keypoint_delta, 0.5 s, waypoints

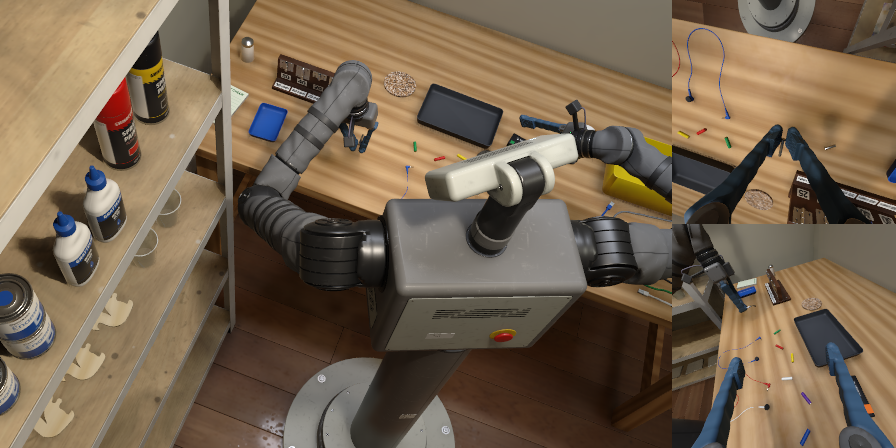R 576 1327 1042, -72 55 42, 51 2 86, 124. L 216 1429 1072, 19 98 7, -94 16 30, 7. Camera 1495, 10 86 50, 99 -11 0

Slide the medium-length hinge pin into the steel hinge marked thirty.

R500500500 L455491516523480568508495533
